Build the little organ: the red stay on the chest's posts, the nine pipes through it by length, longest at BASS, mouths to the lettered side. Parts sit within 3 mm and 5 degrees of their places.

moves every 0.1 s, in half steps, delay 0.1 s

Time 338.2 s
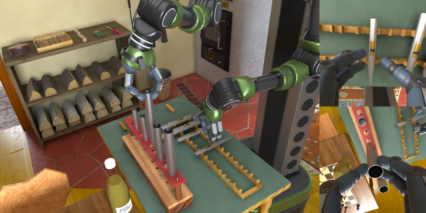C534 R480603418508600502596492527013t500485645i512516647m488515646e532570495 L530671448497600501455498589023t500520645i512481646m488480647e620611466

L502514504499498498500
L501504502
hold
hold
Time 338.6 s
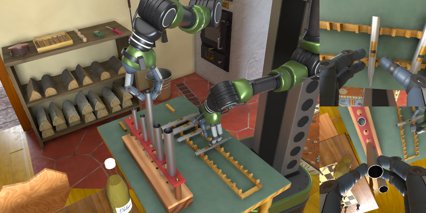C534 R480603418508600502596492527013t500485645i512516647m488515646e532570495 L531674449500600500453500588023t500520645i512481646m488480647e619611465

R499510503502500499500 L501512502
R499526503504500498500 L501528502
R499544503 L501542502
R500558504 L501548502
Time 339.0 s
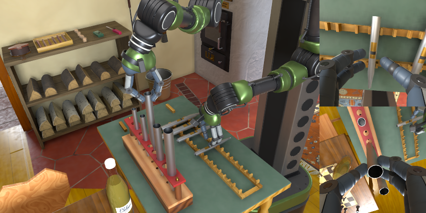C534 R480605418508600503596491527013t500485645i512516647m488515646e532570495 L531676449500600500453500588023t500520645i512481646m488480647e619611465

R502566504 L501544502
R502568504 L501538502
R502564504 L502526504
R502558504 L501518502500500500500t500496500i500503500m500505500
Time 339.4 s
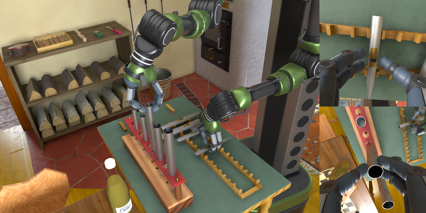C534 R480615419509600504596491527013t500485645i512516647m488515646e533572496 L531683449500600500453500588023t500520645i512481646m488480647e618611465

R502550504 Lt500495500i500504500
R502544504 Lt500495500m500505500
R501534502 Lt500495500i500504500m500506500
R501528502t500515494i500485494m500487495 Lt500500499i500504500m500505500
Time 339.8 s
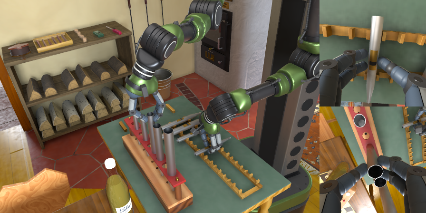C534 R480624419509600504596491527013t500485645i512516647m488515646e533573497 L531685449500600500453500588014t500516646i512484646m488485647e617611465

R501522502 Li500504501m500501500
R501520502 L501498502t500496499i500501500m500504499
R502520504 L501488502t500488497i500505498m500508497
R502518504 L502476504t500482493i500509495m500513494
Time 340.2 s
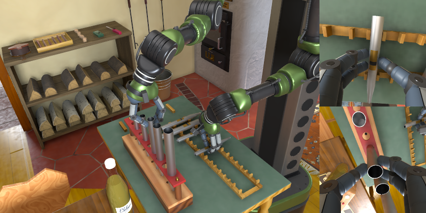C534 R480628418509600504596491527013t500485645i512515646m488514646e533573497 L531685448500600500453500588013t500516645i512486647m488487647e617611465

L502464504500502504500t500482492i500512494m500515493
Rt500511496i500489496m500490496 L501458502501506511500i500513494m500516493
Rt500504499i500496499m500497499 L501456502502512519500t500484493
Rt500499500i500501500m500501500 L498454501504518527500
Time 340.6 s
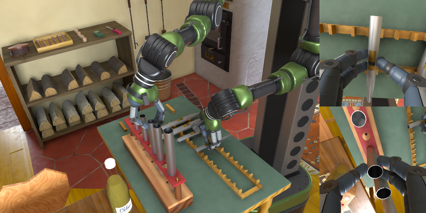C534 R480630419508600503596491527013t500485645i512515646m488514646e533574497 L531681449498600500454499589010t500513645i512486646m488487647e619611465

Rt500498500i500502500m500502500 L492450502505522540500
Rt500497500i500503500m500503500 L483444501505526548500
Rt500496500i500504500m500504500 L474440501502528558500
R501498502t500493500i500506500m500507500 L466438502500528564500
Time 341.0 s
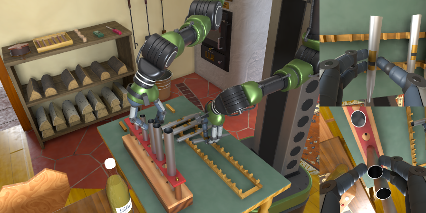C534 R480630419508600504596491527017t500483645i512518647m488517646e533574497 L529674449481598504464490593010t500513645i512486646m488487647e623610469

R501486502 L457438502499524566500
R501472502i500503500 L449440504498522567500
R502456504500502500500i500501500m500501500 L440442503496518568500
R502446505500506500500t500504500i500496500m500496500 L434446504492514570500
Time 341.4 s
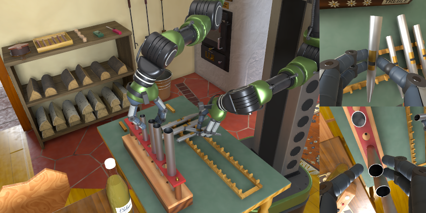C534 R480628418508600503596491527030t500476645i512523647m488523646e533574497 L521663449446584509485480597010t500513645i512486646m488487647e626609472

R502442514500514500500t500502500i500498500m500498500 L429446504490510570500
R504444529499522498500t500508498i500494498m500495499 L425446504489508571500
R508452560499534498500t500501500i500498500m500499500 L421446505487504572500
R509462593500542496500t500507498i500494499m500495499 L419446506484500571500
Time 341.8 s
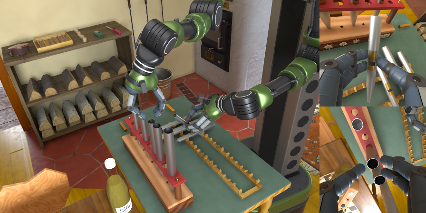C534 R480620420509600503597491521024t500479645i512520646m488520646e533574498 L511655449423562510497481598010t500513645i512486646m488487647e626609473

R513474615500546496500t500499501i500500501m500500501 L419446506481494570500
R513482624500546496500t500504499i500497499m500497499 L419446506480490566500
R514486617500542496500t500497502i500502501m500501501 L426448505480488562500
R512488602500536496500 L434452506480486553500
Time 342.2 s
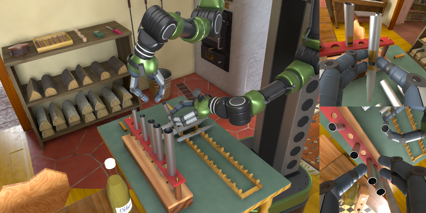C534 R481615437511599499599489496017t500483644i512517646m488518646e535583506 L496645450404526504501491600010t500513645i512486646m488487647e624610470

R510490579500528496500t500497501 L449460504482486543500
R506492561501522497500i500501500 L462468504486488533500
R504494538 L477478504492492521500t500485494i500514494
hold
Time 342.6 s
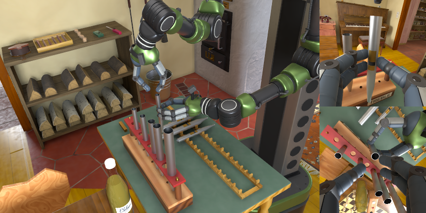C534 R483614449513599497597487481021t500480645i512519647m488519647e536590513 L487639450400503495495499600010t500513645i512486646m488487647e621611466

R502496510
hold
hold
hold
R504512500500506500500 L503498501497500497500
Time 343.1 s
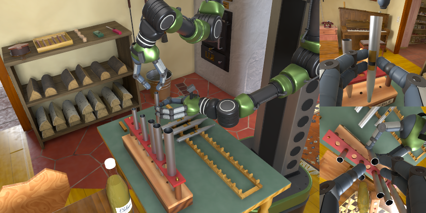C534 R483613451513599497597487479022t500480645i512519647m488519647e537591514 L486638450400500494494500600010t500514645i512486646m488487647e620611465

R505526498500510500500 L503498501496500495500
R506538499500514500500
R504540500500516500500
R503538501500514500500
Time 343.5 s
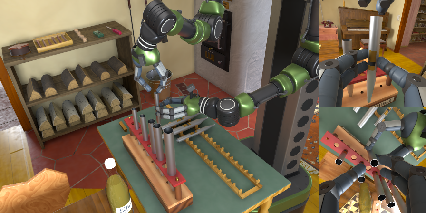C534 R483616450513599497596487475022t500480645i512519647m488519647e537591515 L487638450400502494494501600010t500514645i512486646m488487647e620611466

R503530501498510501500
R501522502
R502514504t500504500i500496500m500495500
R499506503500502500500t500505500i500495500 L501496502
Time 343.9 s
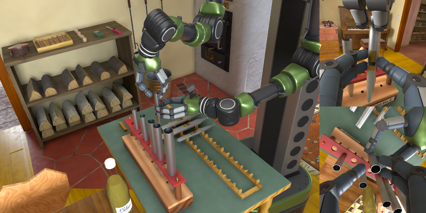C534 R484621450513599496594487469022t500480645i512519647m488519647e538592515 L487638450400502494494502600010t500514645i512486646m488487647e620611466

Rt500505500i500495500m500494500 L498496501
R496496502t500505500i500495500m500494500 L496496502
R496496502t500505500i500495500m500494500 L494496501
R495496502t500505500i500495500m500494500 L495496502
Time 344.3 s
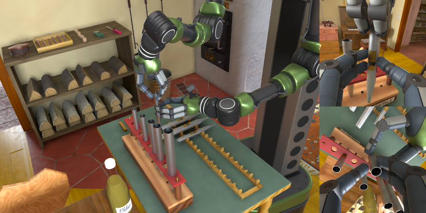C534 R483623450512599496594487468012t500485645i512514647m488514647e538592516 L486637450400502494494502600010t500514645i512486646m488487647e620611466

R495496502t500501499i500499499m500498499 L495496502t500489496i500511496m500513495
R495496502t500507497i500495498m500494497 L496494502t500496499i500504499m500504499
R496496502t500513493i500490495m500489494 L496494502t500501500i500499500m500499500
R496494502t500517492i500487495m500486494 L496494502t500502500i500498500m500498500
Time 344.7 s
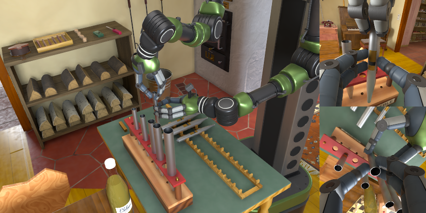C534 R482622450512599496594487468008t500487646i512512647m488511647e537592515 L485637450400502494494502600010t500514645i512486646m488487647e619611465

R496494502m500487494 L495496502t500503500i500497500m500497500
R495494502t500515493i500488495 L495496502t500504500i500496500m500496500
R494494501m500488495 L496496502t500505500i500495500m500494499
R489492501 L510496502
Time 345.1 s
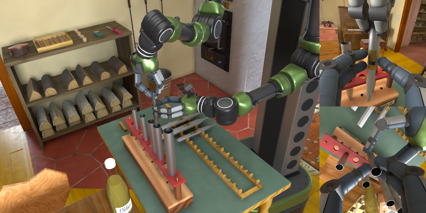C534 R482622450512599496594487468004t500489644i512511646m488509646e537591515 L484636450400502494494502600017t500518645i512483647m488483647e619611465

R485490500 L523496503i500498500m500497499
R483488501500496500500 L535496504502502495500m500499500
R484488503500490500500 L539498504508506488500t500501500
R482488508500482500500 L545500506513510476500
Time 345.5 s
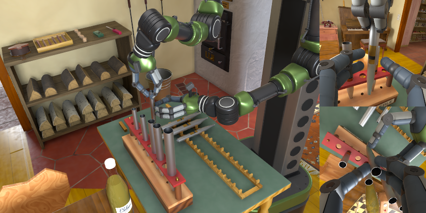C534 R479621450513599496594487469004t500489644i512511646m488510646e535590514 L486636450400503494494502600025t500521645i512479647m488479646e621611466

R478486514500476500500 L548504509517514466500
R471484524498470501500 L555510514520514453500
R467482535498464501500 L559516519523514445500
R464480547498458501500 L564524526525512438500
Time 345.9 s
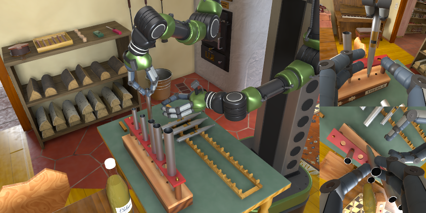C534 R476619451513599498597487479004t500489644i512511646m488510646e534590515 L494637451402518501500494600026t500522645i512479647m488479647e625610469

R463480554500452500500 L565532532525510434500
R461480553500452500500 L563540537523506430500
R462484546500454500500 L560548541520504427500
R467488533500460500500 L555552543517498426500
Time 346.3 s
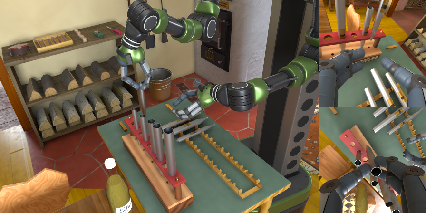C534 R470616458513599500599487503004t500489644i512511646m488510646e532592520 L503642456414549511502480598026t500522645i512479647m488479647e628609471

R472492520500466500500 L552556542514494425500
R477494508500474500500 L546560543512490426500
R478496501500482500500 L542564540508484426500
R474498492500488500500 L535566539506480427500
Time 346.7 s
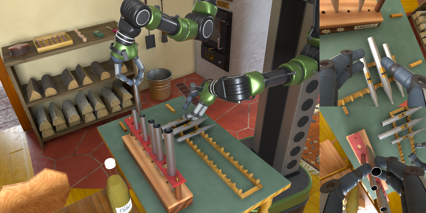C534 R465615462513599503597486521004t500489644i512511646m488510646e529592522 L511650461435574515493474596026t500522645i512479647m488479647e628609469

R469498485i500487494 L529566535503476428500
R468498484 L520564530501474434500
R472498486 L515562524499472439500
R481498493 L508552518497474451500
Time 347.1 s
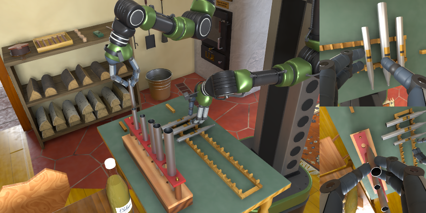C534 R461615460513599504595486527004t500489644i512511646m488509646e526589520 L518663467471595512470479593026t500522645i512479647m488479647e623610464

L506544513498478461500
L502536510497484475500
L501532506
L500524504499496494500
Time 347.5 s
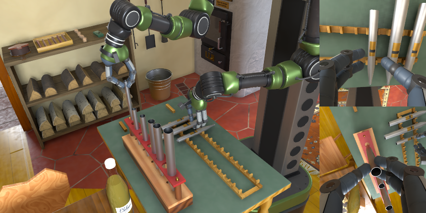C534 R458615459513599504595486527004t500489644i512511646m488509646e525588519 L519671470493599509455489589026t500522645i512479647m488479647e617611462

hold
hold
hold
hold
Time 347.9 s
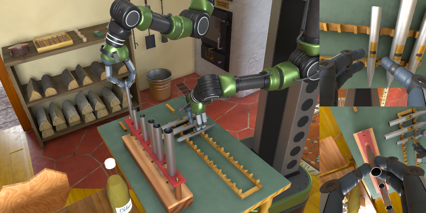C534 R458615459513599504595486527004t500489644i512511646m488509646e525588519 L519674470495600509453490588026t500522645i512479647m488479647e615612462

R503512501500502500500 L501512502
R502526499501504502500 L502526504
R503546501 L500542504
R503560501 L500548504
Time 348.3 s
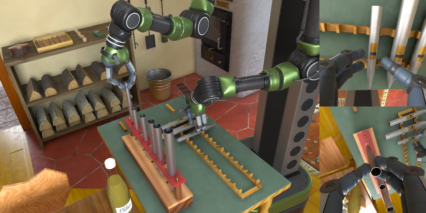C534 R458617459513599504596487526004t500489644i512511646m488509646e525588519 L519676470495600509453490588026t500522645i512479647m488479647e615612462

R503568501 L500546504
R503568501 L500538504
R501564502 L500526504
R501560502 L499516503t500496500i500504500m500504500
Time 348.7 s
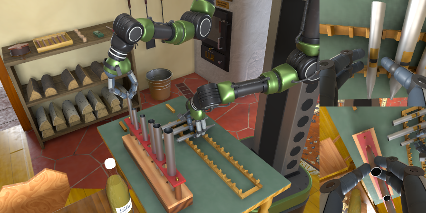C534 R458627459513599504596487525004t500489644i512511646m488509646e527590521 L519683471495600509453490588026t500522645i512479647m488479647e614612461

R501552502 L501508502t500495500i500505500m500505500
R501544502 L501504502t500495500i500505500m500505500
R501534502 Lt500495500i500505500m500505500
R503528501 Lt500499500i500505500m500505500
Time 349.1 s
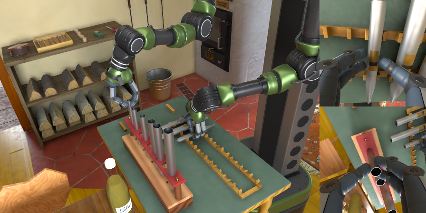C534 R458636459513599504596487525004t500489644i512511646m488509646e528591522 L519685471495600509453490588017t500518646i512484647m488483647e613612461

R501522502 Li500500499m500502500
R503522501 L501498502t500493497i500505498m500504498
R501520502 L501488502t500486494i500509496m500508496
R501518502 L501474502t500481492i500513495m500512495
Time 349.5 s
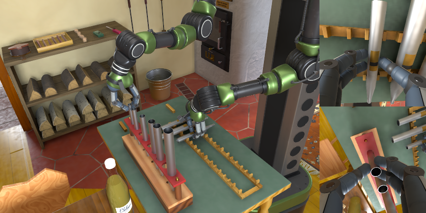C534 R458640459513599504596487525004t500489644i512511646m488509646e528592522 L519685471495600509453490588015t500517645i512485646m488485647e613612461

L502462499500502504500t500483493m500513495
R502506504t500511496i500490496m500491497 L502456499502506510500
Rt500504499i500497499m500497499 L501454497502512519500t500485494
Rt500499500i500501500m500501500 L498454496504518527500
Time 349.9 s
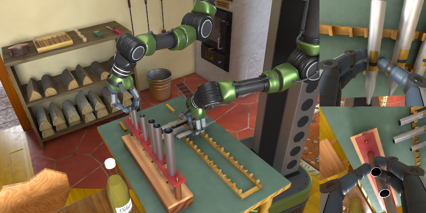C534 R458641459512599504596487525004t500489645i512511646m488510646e528592523 L519679471493599509455488588013t500515645i512485646m488485646e615612462

Rt500498500i500502500m500502500 L491448491502524539500
R503502501t500497500i500503500m500503500 L484444485503528549500
Rt500496500i500504500m500504500 L478442477502530558500
R503498501t500493500i500507500m500508500 L471442471502528563500
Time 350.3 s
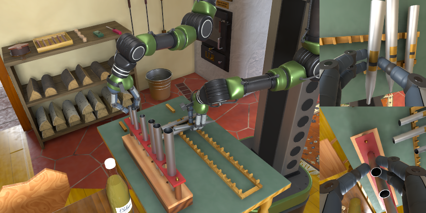C534 R458642459512599504596487525010t500486645i512514646m488512646e529592523 L517672469474596513470479593013t500515645i512485646m488485646e620611463

R501486502t500495500i500505500 L465444466499524566500
R501472502m500504500 L459448464498522567500
R501456502500502500500 L456452461494516569500
R504446500500504500500t500498500i500502500m500502500 L453456460492514570500
